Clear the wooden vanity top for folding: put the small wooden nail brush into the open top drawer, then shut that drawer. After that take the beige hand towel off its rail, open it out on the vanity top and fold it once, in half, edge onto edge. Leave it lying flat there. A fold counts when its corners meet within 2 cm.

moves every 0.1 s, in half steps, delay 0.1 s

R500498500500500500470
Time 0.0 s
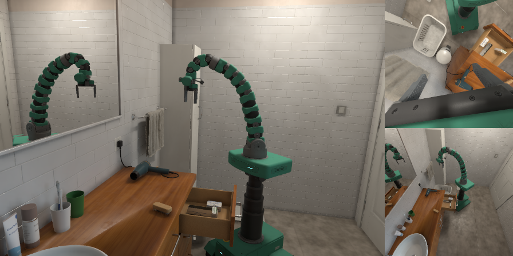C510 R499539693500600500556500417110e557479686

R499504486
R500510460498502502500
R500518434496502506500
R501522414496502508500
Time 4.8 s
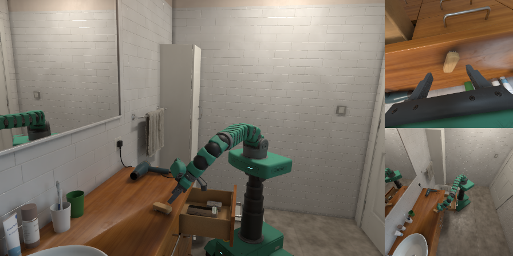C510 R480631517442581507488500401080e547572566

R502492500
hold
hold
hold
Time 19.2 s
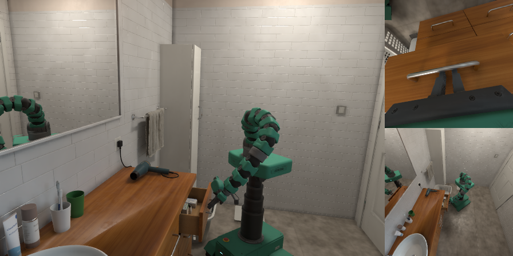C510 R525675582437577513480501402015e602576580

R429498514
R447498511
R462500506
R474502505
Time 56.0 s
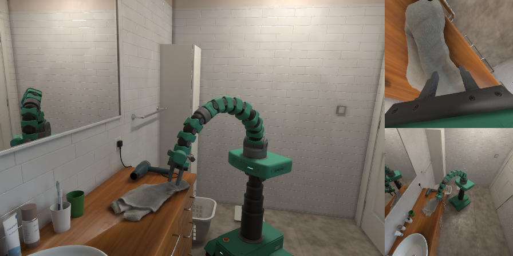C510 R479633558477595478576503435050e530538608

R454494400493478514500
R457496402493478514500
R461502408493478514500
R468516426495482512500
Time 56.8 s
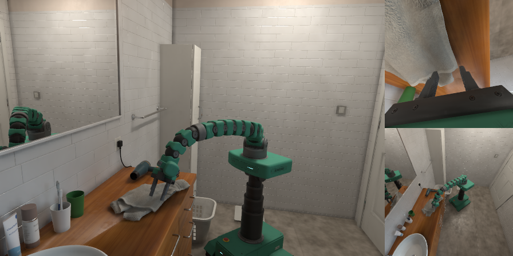C510 R461637522471588463590513459050e527567582

hold
hold
hold
hold
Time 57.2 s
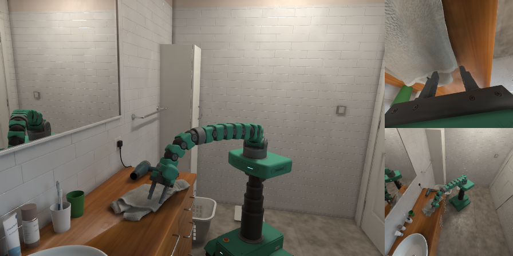C510 R461638521470588462590514460050e527568582

hold
R502496502
hold
hold
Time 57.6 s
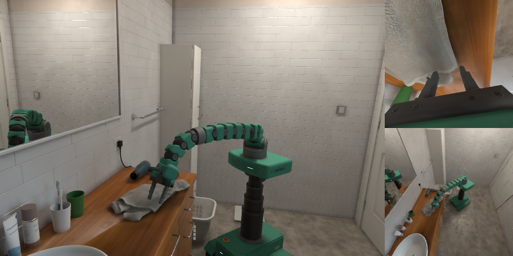C510 R461638521470588462590514460050e527568582

hold
R502498500500500500490
R502502498
R500506496
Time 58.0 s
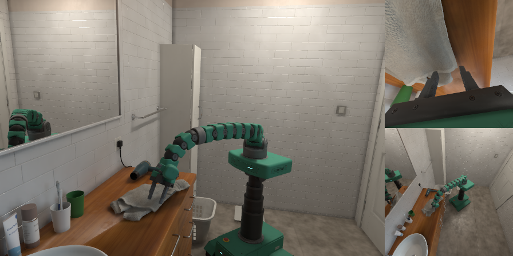C510 R461639521470588462590514460040e527568582

R500506496
R502506494
R502506494
R502508496
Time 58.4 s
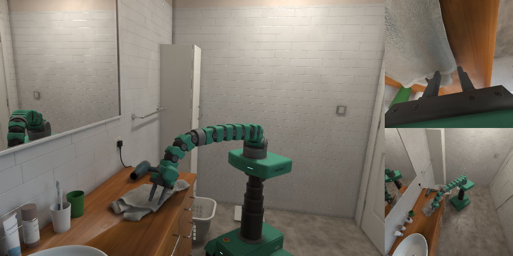C510 R461640520470588462590514460040e527570581

R502508498
R500508498
R500508498
R500510498
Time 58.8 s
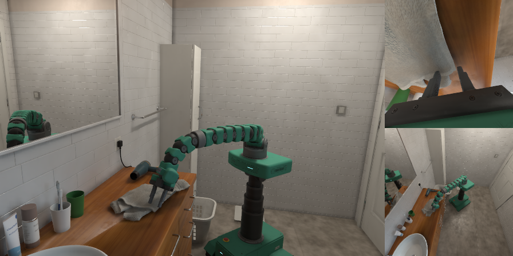C510 R461643518470588462590514460040e527573580

R500508500
R500506502
R502506502
R502508500
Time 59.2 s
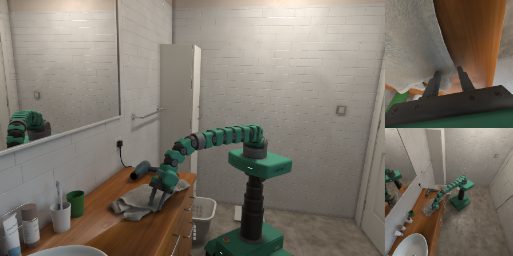C510 R461645518470588462590514460040e526575580

R502508500
R500506502
R500506502
R500510500
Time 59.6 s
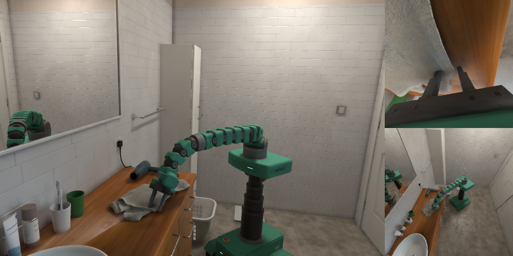C510 R461647518470588462590514460040e526576580

R500496500
hold
hold
hold
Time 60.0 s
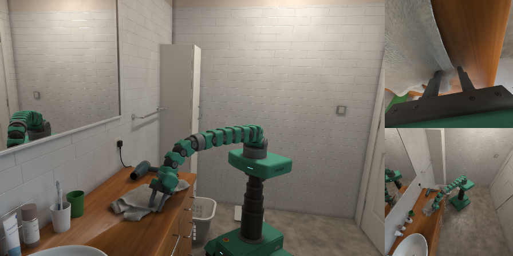C510 R461647518470588462590514460040e526576580

hold
hold
hold
R502500500
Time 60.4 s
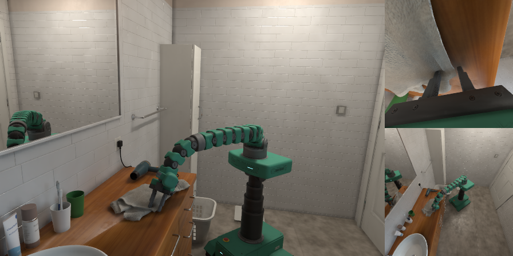C510 R461647518470588462590514460040e526576580

R502500500500500500490
hold
hold
hold
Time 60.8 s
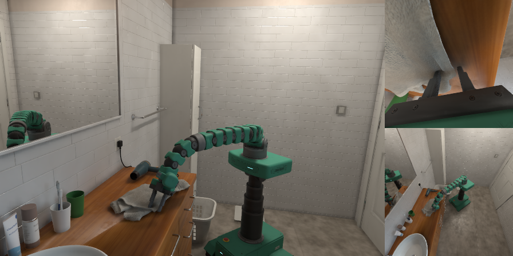C510 R461647518470588463590514460031e526576580

R502500500500500500490
R502502500
R502502500500500498497
hold
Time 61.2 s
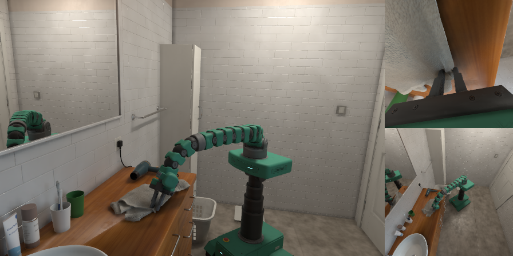C510 R461647518469587463590514459019e526576580

R502502500500500500490
R502502500500500500490
R504504498500500498495
R502504500500500498495
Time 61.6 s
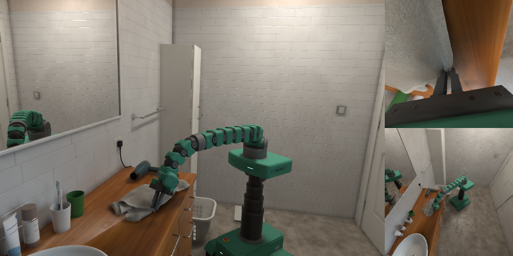C510 R461647518469587462590514459010e527575580

R502502500
hold
hold
hold
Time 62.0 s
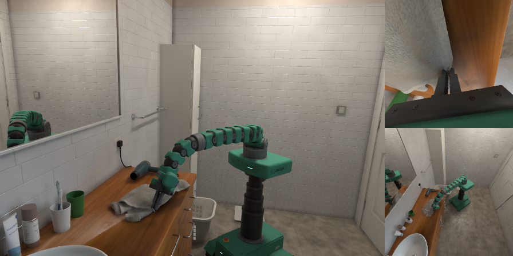C510 R461647518470588462590514459006e526575580

hold
hold
hold
hold
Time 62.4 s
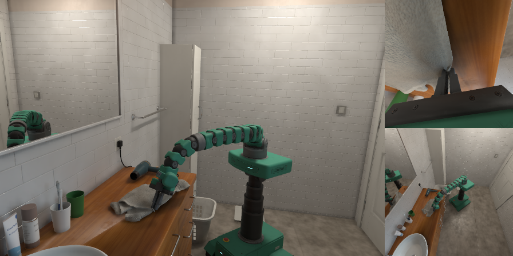C510 R461647518470588462590514459006e526575580

R506486504500502498500
R511474509498502496500
R511464511498504496500
R509460514498506496490
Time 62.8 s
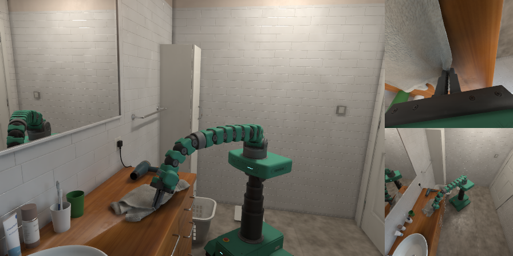C510 R462644520471588462590512458006e527570582

R513456511498504496500
R513458513498504494500
R511464511498506494500
R509466510
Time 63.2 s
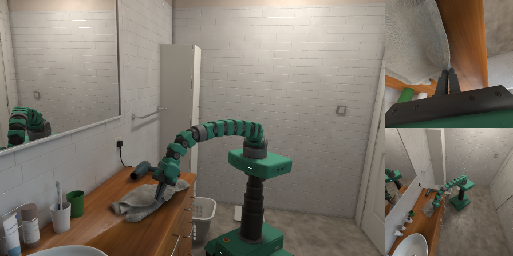C510 R465636522472588462589508455005e528561585

R506478506
hold
hold
hold
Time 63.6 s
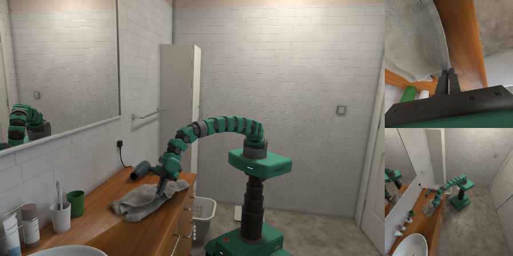C510 R465632523472588461588507454005e529558586

hold
hold
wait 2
R500498500
hold
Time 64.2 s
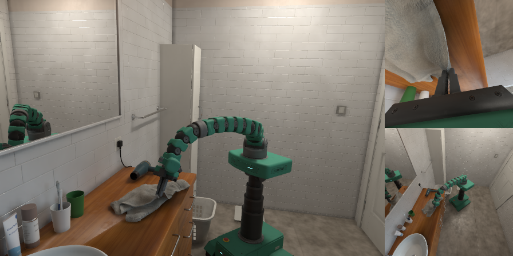C510 R465632523473588461588507454005e528558586

hold
hold
R507478516500504498500
R512458531500506496500
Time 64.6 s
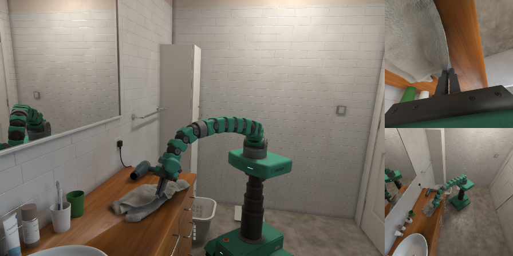C510 R465632524473588462588507453005e529557586

R518442545500506496500
R521434549500508496500
R525432555500508494500
R523430555500508494500
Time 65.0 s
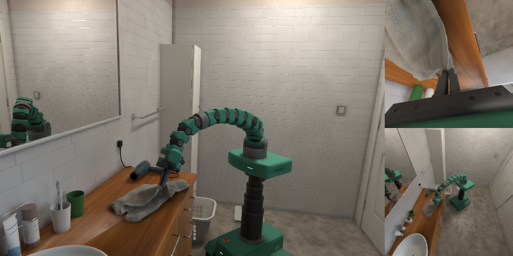C510 R469620533472588462586505449005e531540597

R521432555502508494500
R523434557502508494500
R525438561502508494500
R528440565502508494500
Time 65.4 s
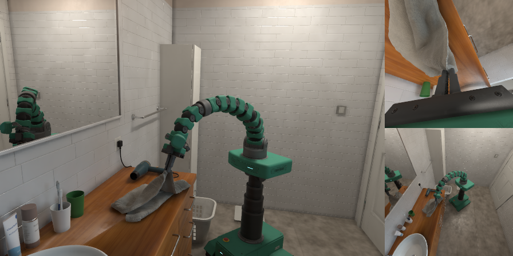C510 R475606546473589464583502444005e534525610

R530450568504508492500
R530452572504508494500
R532464574506506494500
R532466576506506494500
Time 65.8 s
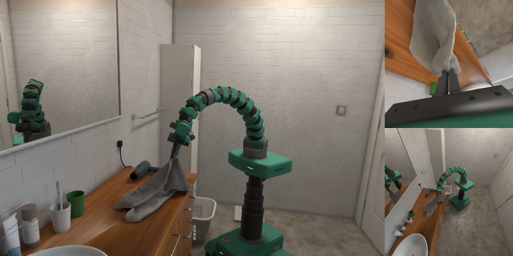C510 R481596561474591467580500440005e538513624

R534476580508506492500
R535476582508506494500
R535486582508508494500
R533490582508508494500
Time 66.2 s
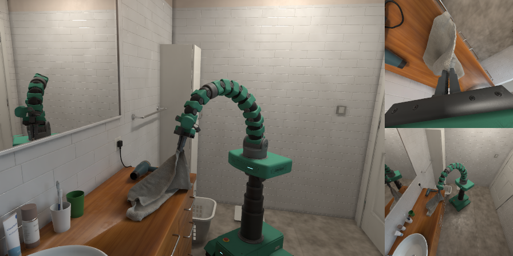C510 R488592576476593471578500437005e541507635

R533500584508508492500
R531506584506508494500
R531516584506508494500
R529524583506508494500
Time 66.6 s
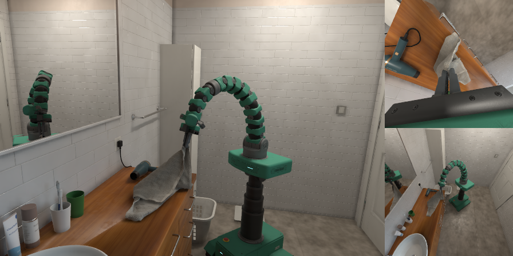C510 R495592594478595476574500433005e546502648

R524532579504508494500
R522536575504510496500e507508548
R522542573506510496500
R520546571504508496500
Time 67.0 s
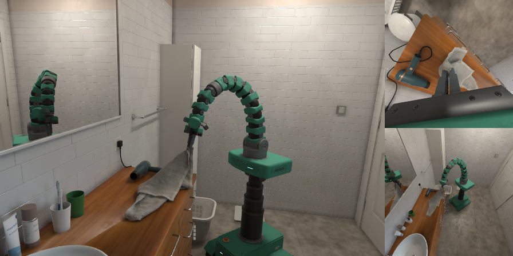C510 R501601613480596480569499428005e549503661

R520550569504508496500
R520552565504510496500
R513556555504510498500
R510558545504508498500
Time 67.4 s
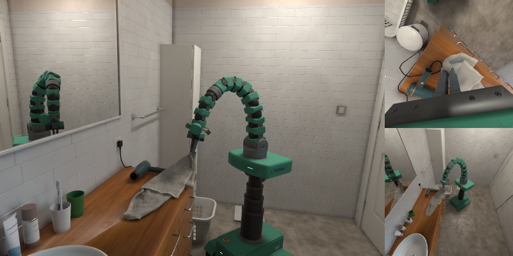C510 R505613627481597483564499423005e548507667

R506556532504506496500
R503556524504506496500
R501556516504506498500
R499554512502506498500
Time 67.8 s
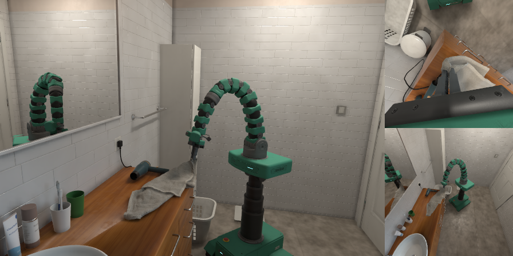C510 R506626634484598487560500420005e542514664

R497556510502506498500
R497556510502504498500
R496548506502504498500
R498540508502504498500
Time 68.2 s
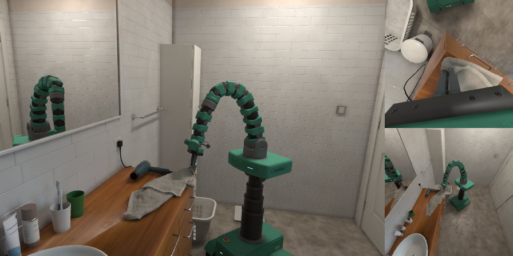C510 R505639636485598489557499418005e535522660

R500522504
hold
hold
hold
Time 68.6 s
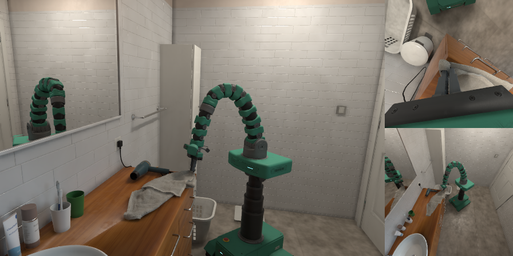C510 R505644637486599490556500417005e534524659

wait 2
R500508500
R500518500500502500525
hold
R502502502
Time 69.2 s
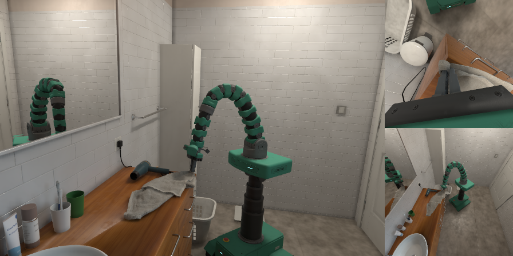C510 R505646636486599490556500417029e532526658

hold
R502496502500500500510
R502476502
R500454500
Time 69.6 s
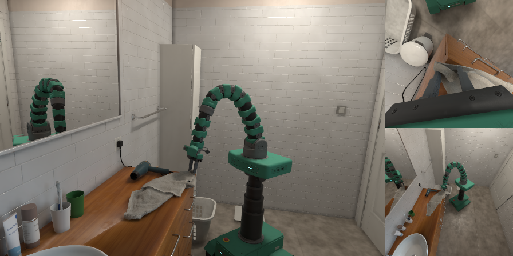C510 R505646637486598490556500417040e532526658

R495446486500498500500
R490450466
R487468439502496500500
R481484415500494500500
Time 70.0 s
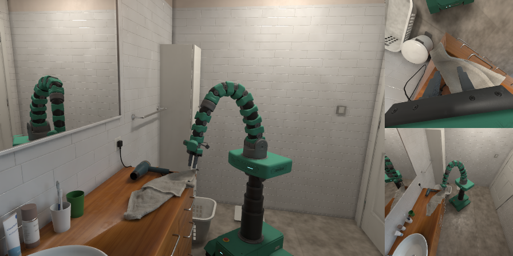C510 R504635632486598490557500418040e537519656

R479492401500494500500
R474492399500494500500
R476492397500494500500
R474494399498494502500
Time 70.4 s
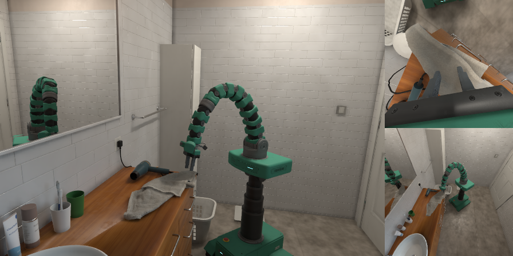C510 R498633610487599490560500420040e533521640

R476494397498494502500
R476492399498494500500
R474492399498496502500
R477494401498494502500
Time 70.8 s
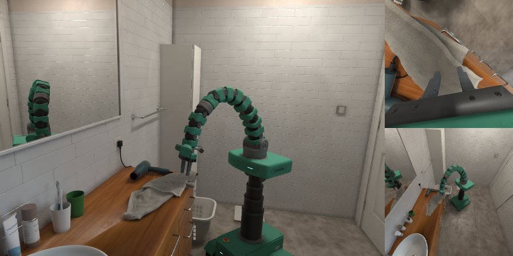C510 R493632588488599490564500423040e531526623

R477498405498494502500
R477508413498496502500
R482520429
R487534447500498502500
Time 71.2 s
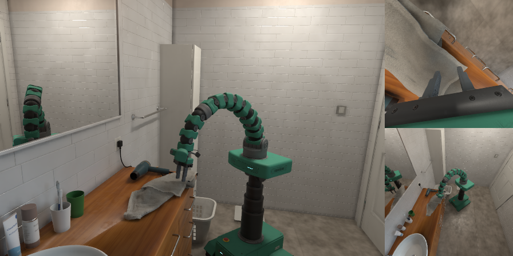C510 R488632569488599489566500425040e531532611

R490536462
R494534472
R495516486
R498502496
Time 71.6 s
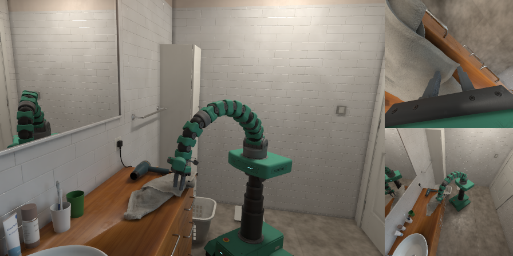C510 R486641559488599489567500426040e529542600

hold
hold
hold
R500502500
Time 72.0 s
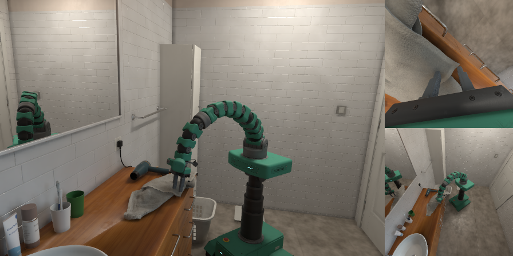C510 R486641559487599489567500426040e529542600

R498506500
R498508500
R498508502
R498508502
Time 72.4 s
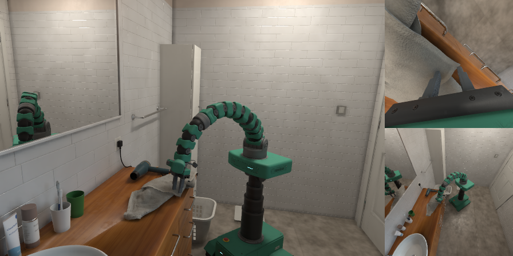C510 R485643559487599489567500426040e529543600

R498508500
R500508500
R502508502
R500508502
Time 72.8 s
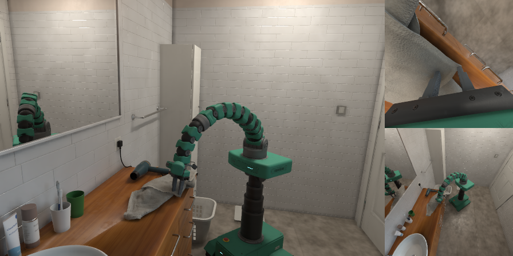C510 R485646559487599489567500426040e528545600

R500508500
R500506500
R502506500
R502496500
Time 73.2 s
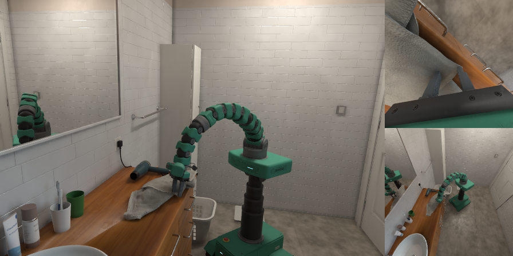C510 R485647559487599489567500426040e528546599

hold
R500498500
hold
hold
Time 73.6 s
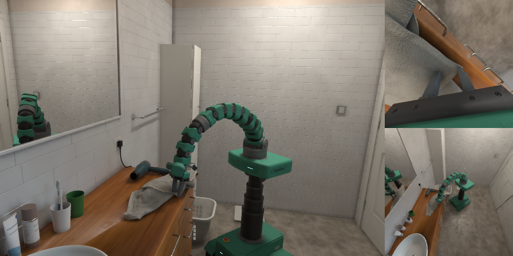C510 R485647559487599489567500426040e528546599

hold
hold
R502500500
R502502500498500500490
R500500500
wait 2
